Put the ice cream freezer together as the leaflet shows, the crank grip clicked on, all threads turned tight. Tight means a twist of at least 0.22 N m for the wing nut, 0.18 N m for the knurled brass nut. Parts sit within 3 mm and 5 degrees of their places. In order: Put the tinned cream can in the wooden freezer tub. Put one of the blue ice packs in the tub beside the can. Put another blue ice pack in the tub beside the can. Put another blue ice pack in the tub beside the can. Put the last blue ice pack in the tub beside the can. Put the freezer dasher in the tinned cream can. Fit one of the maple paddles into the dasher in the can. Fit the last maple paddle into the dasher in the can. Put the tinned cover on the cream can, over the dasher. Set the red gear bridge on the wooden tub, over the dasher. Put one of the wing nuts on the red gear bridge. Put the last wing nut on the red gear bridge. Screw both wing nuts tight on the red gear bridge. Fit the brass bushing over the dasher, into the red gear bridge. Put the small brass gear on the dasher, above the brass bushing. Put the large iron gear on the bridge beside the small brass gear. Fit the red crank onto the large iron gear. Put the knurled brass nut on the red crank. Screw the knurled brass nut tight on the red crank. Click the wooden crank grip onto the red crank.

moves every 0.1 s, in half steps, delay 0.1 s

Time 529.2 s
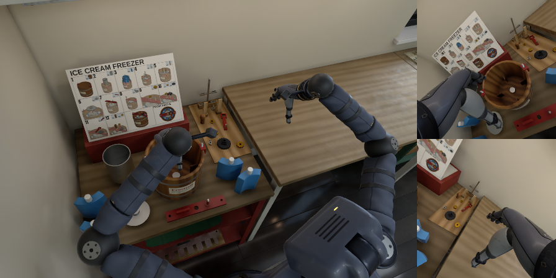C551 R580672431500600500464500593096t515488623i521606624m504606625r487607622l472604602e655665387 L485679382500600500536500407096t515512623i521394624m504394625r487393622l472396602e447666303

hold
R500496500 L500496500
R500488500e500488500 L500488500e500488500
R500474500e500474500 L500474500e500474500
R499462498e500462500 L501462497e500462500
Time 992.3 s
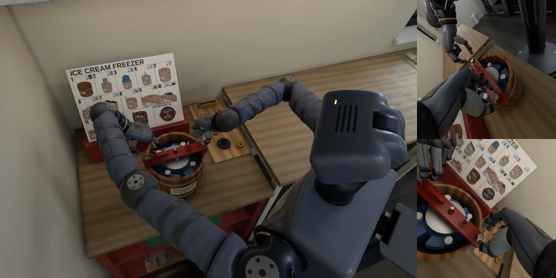C551 R509700415500600500444500583033t515523624i524571625m506571625r490540566l479539560e586658445 L456700397500600500402500482033t515477624i524429625m506430625r490459565l478460558e470647330

R500494500 L484488489503476497500
L477488482504468494500
L477490480506464492500
L477490480506464492500
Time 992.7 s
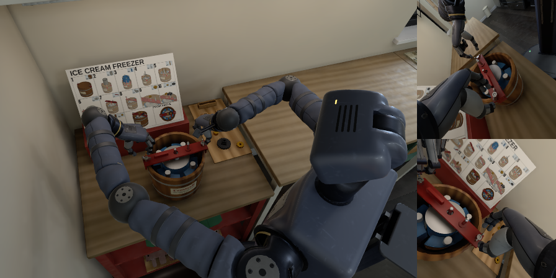C551 R509699415500600500444500583033t515523624i524571625m506571625r490540566l479539560e586658445 L453698394503600502407504465033t515477624i524429625m506430625r490459566l478460559e465648322

L477490482506464492500
L475490483506462492500
L475490483506462492500
L475490481504464492500e483498438
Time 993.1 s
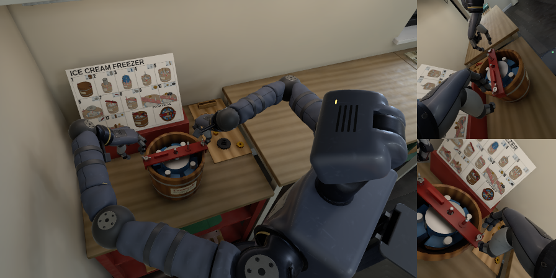C551 R509699415500600500444500583033t515523624i524571625m506571625r490540566l479539560e586658445 L448696391508599508420511440033t515477624i524429625m506430625r490459566l478460559e459650308

L477490480504464494500
L477490482506464494500
L477490482506464494500
L477490480509462495500
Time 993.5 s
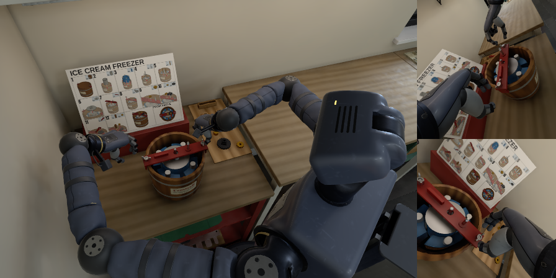C551 R509699415500600500444500583033t515523624i524571625m506571625r490540566l479539560e586658445 L442693387510599514440517422033t515477624i524429625m506430625r490459566l478460559e455650295

L477490480509462497500
L477492480510464499500
L477492482508464499500
L479490482508464497500e501490447
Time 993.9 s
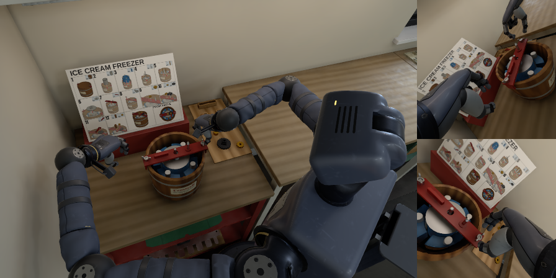C551 R509699415500600500444500583033t515523624i524571625m506571625r490540566l479539560e586658445 L437691384507597523464524410033t515477624i524429625m506430625r490459566l478460559e454651281

L479490482509462497500e502484449
L479490482510462499500
L478492480508464497500
L477490482508464497500
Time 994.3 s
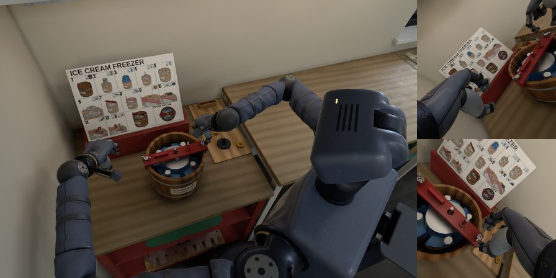C551 R509699415500600500444500583033t515523624i524571625m506571625r490540566l479539560e586658445 L432689380501595530491530405033t515477624i524429625m506430625r490459566l478460559e454648270

L478490486508466499500
L489494491506480500500
L497498497502494499500
hold
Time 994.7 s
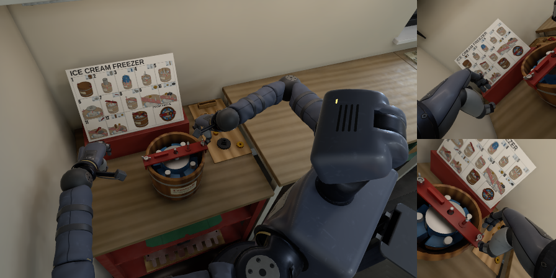C551 R509699415500600500444500583033t515523624i524571625m506571625r490540566l479539560e586658445 L429687377496594535509535407033t515477624i524429625m506430625r490459566l478460559e455645263

R500500500
hold
Rt500496501i499505501m500496498
Rt500486502i497516502m499483487
Rt500474501i495527500m499474469
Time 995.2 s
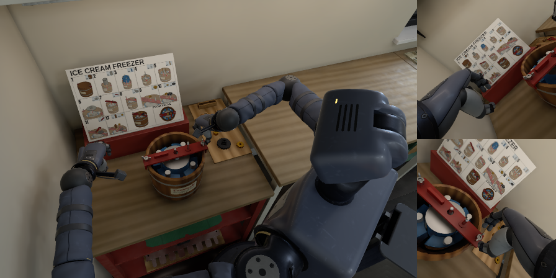C551 R509699415500600500444500583035t515521625i523574626m506569624r490540566l479539560e586658445 L428688377496594534509534407033t515477624i524429625m506430625r490459566l478460559e455645263

Rt500470498i494528497m500478460
Rt500478497i494518497m501490468
Rm501498480
Ri498502499
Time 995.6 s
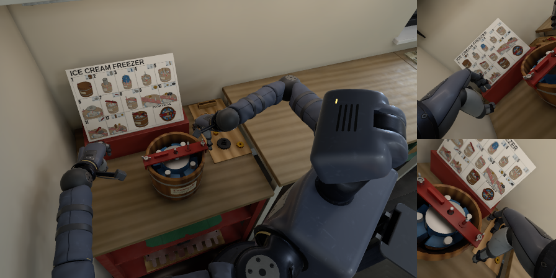C551 R509699415500600500444500583069t515490624i516605624m506543581r490540566l479539560e586658445 L428688378496594534509534407033t515477624i524429625m506430625r490459566l478460559e455645263

hold
R497498503t500501500i500499500m500500498
R480492515500506500500i500501500m500500499
R460484531503512501500
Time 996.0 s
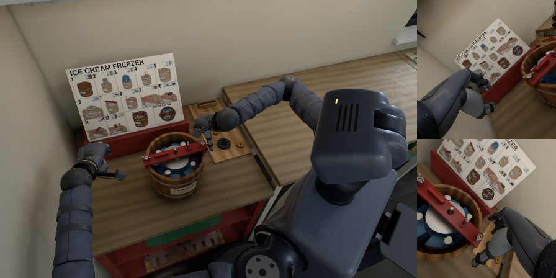C551 R508699416501600500445500583068t515489623i515601625m506543574r490540566l479539560e585658444 L429688378496594534509534407033t515477624i524429625m506430625r490459566l478460559e455645263

R438480546503516501500
R422484558503520503500e451484485
R415498562503524503500e445488481
R417516562503524503500e440498474
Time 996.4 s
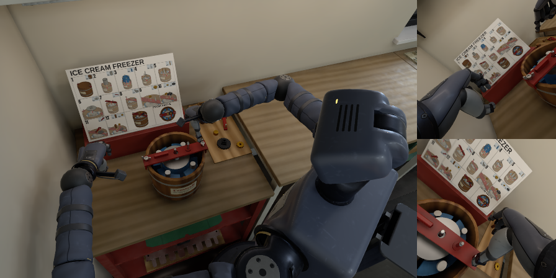C551 R496696424500600501454499589069t515489623i515602625m506543574r490540566l479539560e578656442 L429688378496594534509534407033t515477624i524429625m506430625r490459566l478460559e455645263

R421534558503522503500
R427546554505522503500
R448550541505516503500
R470544523503510501500
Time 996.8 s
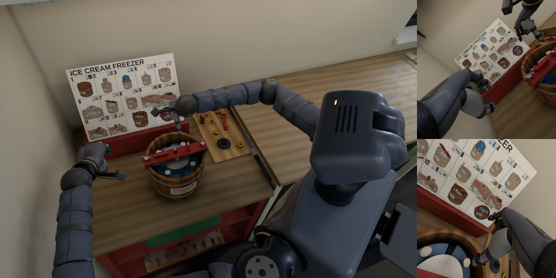C551 R480702437499600503470496595069t515489623i515603625m506543574r490540566l479539560e565657436 L428688378496594534509534407033t515477624i524429625m506430625r490459566l478460559e455646263

R489526510
R497508503
hold
R500500500501500502500
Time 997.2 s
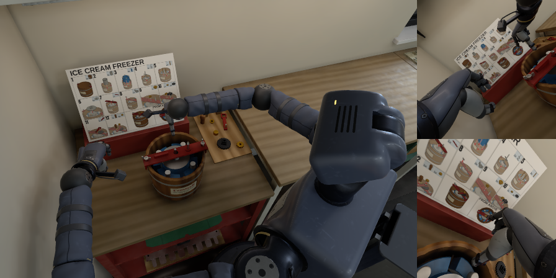C551 R475708441499600504475495597069t515489623i515603625m506543574r490540566l479539560e562660433 L428688378496594534509534407033t515477624i524429625m506430625r490459566l478460559e455646263

hold
hold
hold
R502500499
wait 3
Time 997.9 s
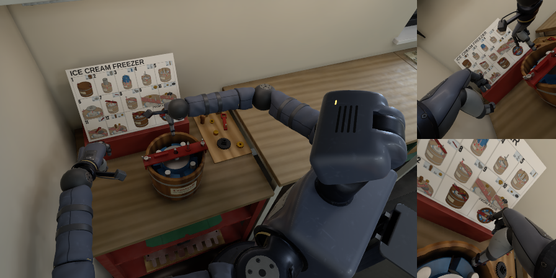C551 R475708441498600505475495597069t515489623i515603625m506543574r490540566l479539560e562660433 L428688378496594534509534407033t515477624i524429625m506430625r490459566l478460559e455646263

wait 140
R500522500
R502544499
R502556499
R502552499e500518494
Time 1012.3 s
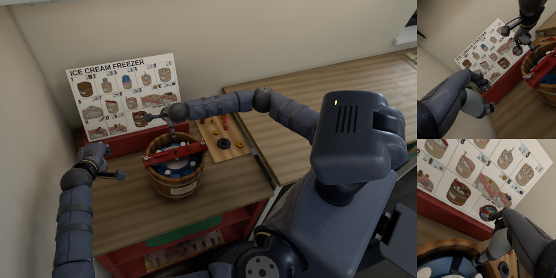C551 R476714441498600505475495597069t515489623i515603625m506543574r490540566l479539560e562662432 L428688377496594534509534407033t515477624i524429625m506430625r490459566l478460559e455646263

R502544499
R500530500
R500520500
R500512500
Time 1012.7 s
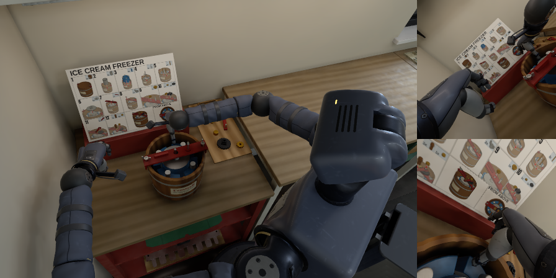C551 R476723440498600505475495597069t515489623i515603625m506543574r490540566l479539560e562666431 L428688377496594534509534407033t515477624i524429625m506430625r490459566l478460559e455646263

R502508499
R502506499
hold
R500502500
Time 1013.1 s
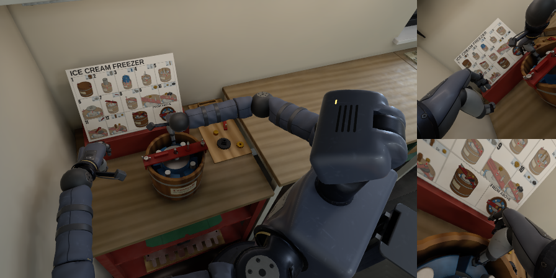C551 R476724440498600505475495597069t515489623i515603625m506543574r490540566l479539560e562667430 L429688377496594534509534407033t515477624i524429625m506430625r490459566l478460559e455646263

R502502499
hold
R504500501t500501500
R504502501
R504502501
R504502501
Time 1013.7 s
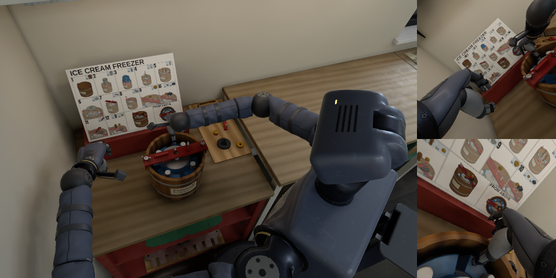C551 R476724440498600504475495597068t516490623i515603625m506543574r490540566l479539560e563667431 L429688377496594534509534407033t515477624i524429625m506430625r490459566l478460559e455646263

R504502501
R504502501
R506502500t499502500
Rt499504501
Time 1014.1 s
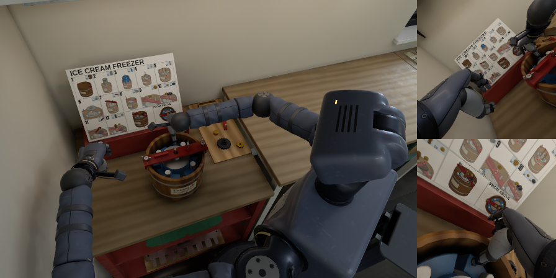C551 R477724440498600504475495597068t516490623i515603625m506543574r490540566l479539560e563667431 L428688377496594534509534407033t515477624i524429625m506430625r490459566l478460559e455646263

hold
Rt498504501
hold
Rt498503500
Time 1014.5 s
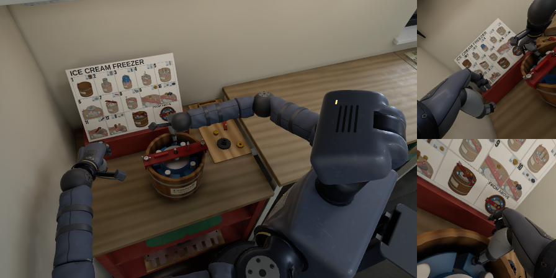C551 R478724440498600504475495597067t516491624i515603625m506543574r490540566l479539560e564667431 L429688377496594534509534407033t515477624i524429625m506430625r490459566l478460559e455646263

hold
hold
hold
hold
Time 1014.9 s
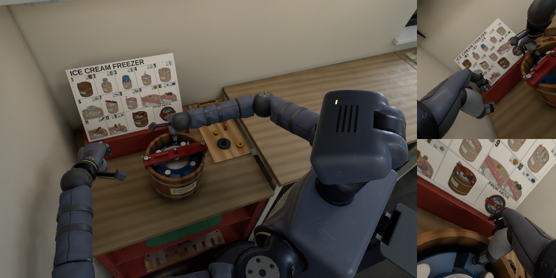C551 R478724440498600504475496597066t515492623i515603625m506543574r490540566l479539560e564667431 L429688377496594534509534407033t515477624i524429625m506430625r490459566l478460559e455646263

hold
hold
hold
L500500500
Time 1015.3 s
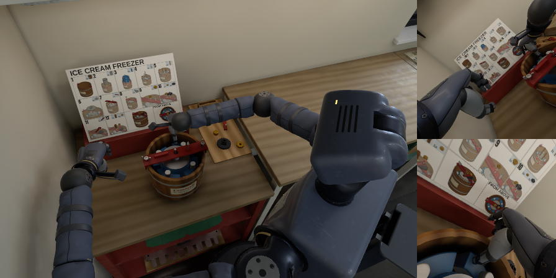C551 R478724440498600504475496597065t515493623i515603625m506543574r490540566l479539560e564667431 L429688377496594534509534407033t515477624i524429625m506430625r490459566l478460559e455646263

hold
hold
hold
Rt501501500
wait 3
Rt501501501
hold
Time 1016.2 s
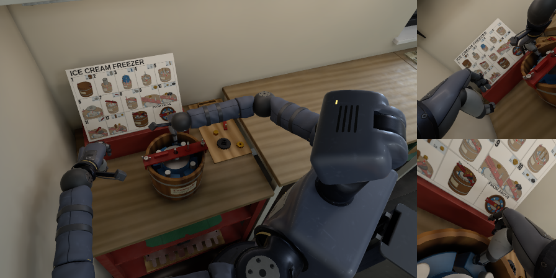C551 R478724440498600504475496597065t515493623i515603625m506543574r490540566l479539560e564667432 L429688377496594534509534407033t515477624i524429625m506430625r490459566l478460559e455646263

Rt502501500
Rt502501500
hold
hold
hold
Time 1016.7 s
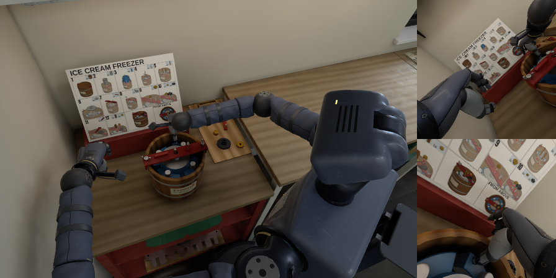C551 R478724440498600504475496597066t515492623i515603625m506543574r490540566l479539560e564667432 L429688377496594534509534407033t515477624i524429625m506430625r490459566l478460559e455646263

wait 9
Rt500501500
hold
hold
hold
R500504500
R500506500
hold
R502506499
hold
R504506499
hold
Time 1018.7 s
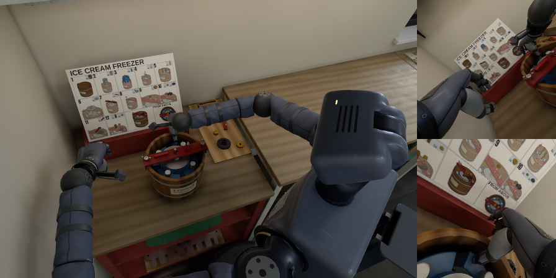C551 R478724440498600504475496597065t516493623i515603625m506543574r490540566l479539560e564667432 L429688377496594534509534407033t515477624i524429625m506430625r490459566l478460559e455646263

R504506499t499501500
R503508497
R503508497
hold
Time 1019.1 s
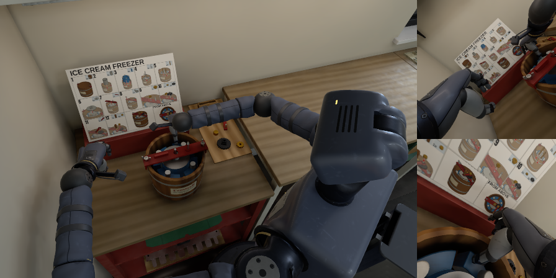C551 R478724440498600504475496597064t516494623i515603625m506543574r490540566l479539560e564667432 L429688377496594534509534407033t515477624i524429625m506430625r490459566l478460559e455646263

Rt498500500
hold
hold
hold
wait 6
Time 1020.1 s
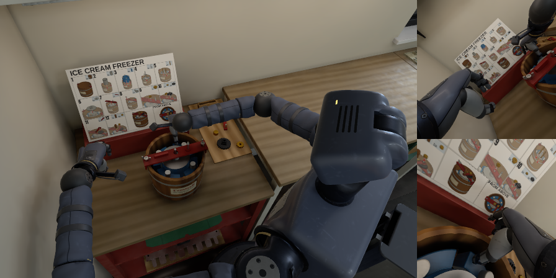C551 R479724440498600504475496597065t515493623i515603625m506543574r490540566l479539560e564667432 L429688377496594534509534407033t515477624i524429625m506430625r490459566l478460559e455646263

hold
hold
hold
hold
hold
Rt500501500
hold
hold
R501506502t501501500
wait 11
R499506503
Rt501500500
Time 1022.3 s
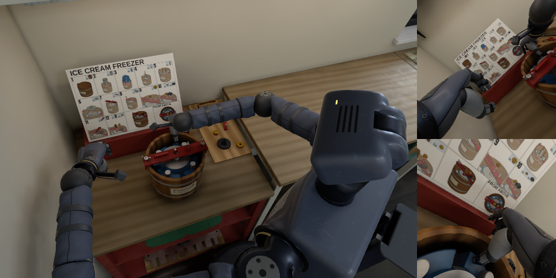C551 R479724440498600504475496597065t515493623i515603625m506543574r490540566l479539560e565667432 L429688377496594534509534407033t515477624i524429625m506430625r490459566l478460559e455646263

R499504504t501501500
hold
R499504503
hold
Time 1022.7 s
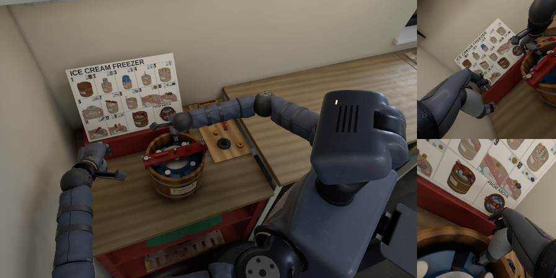C551 R479724440498600504475496597066t516492623i515603625m506543574r490540566l479539560e565667432 L429688377496594534509534407033t515477624i524429625m506430625r490459566l478460559e455646263

Rt501501500
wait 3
Rt502501501
hold
hold
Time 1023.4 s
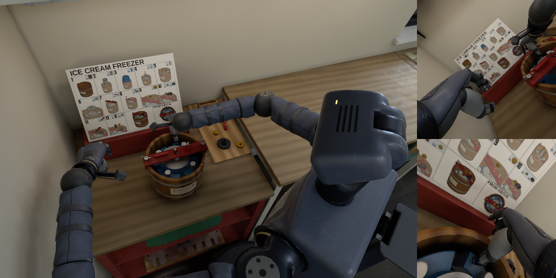C551 R479724440498600504475496597066t516492623i515603625m506543574r490540566l479539560e565667432 L429688377496594534509534407033t515477624i524429625m506430625r490459566l478460559e455646263

Rt501501500
hold
hold
Rt502501500
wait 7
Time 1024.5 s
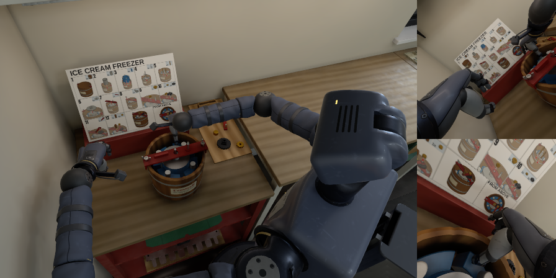C551 R479724440498600504475496597066t517492623i515603625m506543574r490540566l479539560e565667432 L429688377496594534509534407033t515477624i524429625m506430625r490459566l478460559e455646263

hold
R502504499
hold
R501506497
R501506497
R501506497
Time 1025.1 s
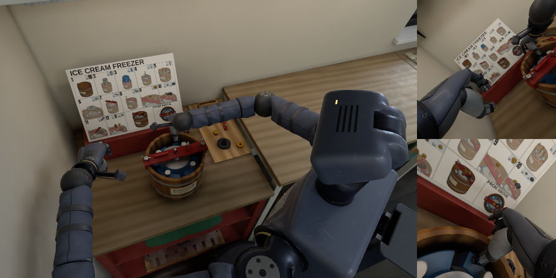C551 R479724440498600504475496597065t517493623i515603625m506543574r490540566l479539560e565667432 L429688377496594534509534407033t515477624i524429625m506430625r490459566l478460559e455646263

hold
hold
R500504500
hold
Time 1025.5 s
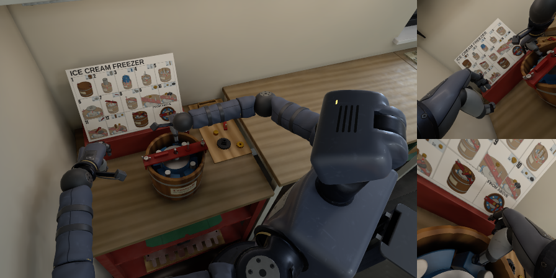C551 R479724440498600504475496597065t517493623i515603625m506543574r490540566l479539560e565667432 L429688377496594534509534407033t515477624i524429625m506430625r490459566l478460559e455646263

R498502501
hold
R499500503
hold
R498498501
R500496500
R500494500t499499501
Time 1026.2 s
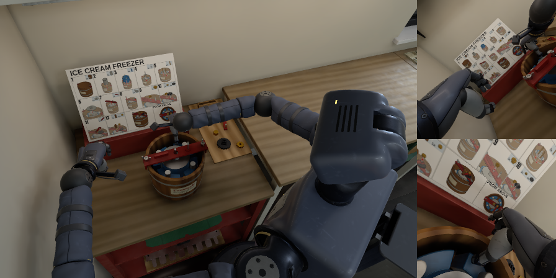C551 R479724440498600504475495597065t518493623i515603625m506543574r490540566l479539560e565667432 L429688377496594534509534407033t515477624i524429625m506430625r490459566l478460559e455646263

R500494500t498497501
R500490500t498497500
R500484500
R500478500
